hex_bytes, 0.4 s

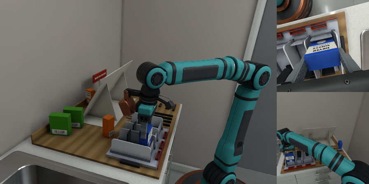R 58 420 681, 0 100 0, -30 0 -95, 67. Base. Camera 554, 2 36 93, 100 -6 0

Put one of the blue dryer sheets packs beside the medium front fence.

8027FE8AE80080080066D800800800
